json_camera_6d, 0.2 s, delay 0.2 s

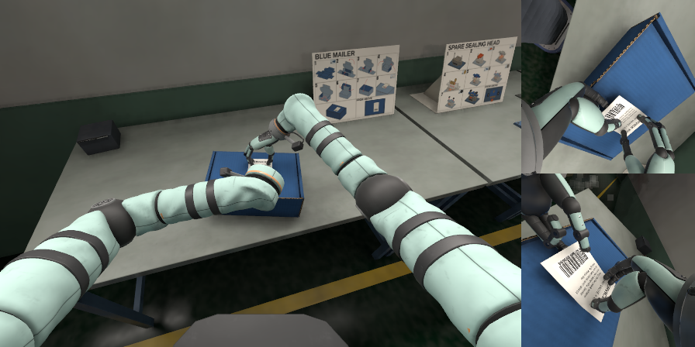R -2 -37 668, -1 66 75, -100 -3 2, 39, tips 13 13 105, 18 65 105, 4 64 105. L -9 11 606, 2 -55 83, 1 -83 -55, 9, tips 13 -25 104, 13 -57 104, 6 -36 58. Base. Head 0 45. Camera 1442, 0 -66 -75
{"right": {"position": [-0.002, -0.037, 0.668], "rotation": [-0.037, 0.750, -0.660, -0.999, -0.032, 0.020], "gripper": 0.039, "thumb": [0.013, 0.013, 0.105], "index": [0.018, 0.065, 0.105], "middle": [0.004, 0.064, 0.105]}, "left": {"position": [-0.009, 0.011, 0.606], "rotation": [-1.000, -0.019, 0.014, 0.008, -0.833, -0.554], "gripper": 0.009, "thumb": [0.013, -0.025, 0.104], "index": [0.013, -0.057, 0.104], "middle": [0.006, -0.036, 0.058]}, "base": [0.000, 0.000, 0.000], "head": [0.000, 0.786]}

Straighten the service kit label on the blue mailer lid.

{"right": {"position": [-0.001, -0.034, 0.671], "rotation": [-0.038, 0.748, -0.663, -0.999, -0.032, 0.021], "gripper": 0.041, "thumb": [0.013, 0.013, 0.104], "index": [0.018, 0.065, 0.105], "middle": [0.003, 0.068, 0.107]}, "left": {"position": [-0.009, 0.007, 0.601], "rotation": [-1.000, -0.020, 0.014, 0.009, -0.833, -0.553], "gripper": 0.011, "thumb": [0.013, -0.024, 0.104], "index": [0.012, -0.060, 0.104], "middle": [0.006, -0.036, 0.063]}, "base": [0.000, 0.000, 0.000], "head": [-0.001, 0.786]}
